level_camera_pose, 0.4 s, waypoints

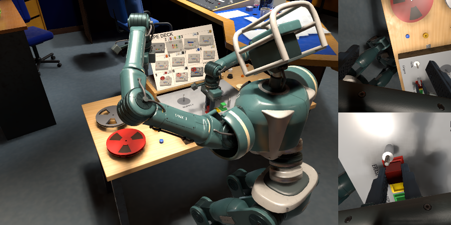R 184 739 1052, 0 100 0, -42 0 91, 23. L -99 465 838, 0 100 0, 0 0 100, 110. Base. Camera 838, -1 59 81, 100 2 0
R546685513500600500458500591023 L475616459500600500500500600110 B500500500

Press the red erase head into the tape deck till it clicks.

R546686513500600500457500590000
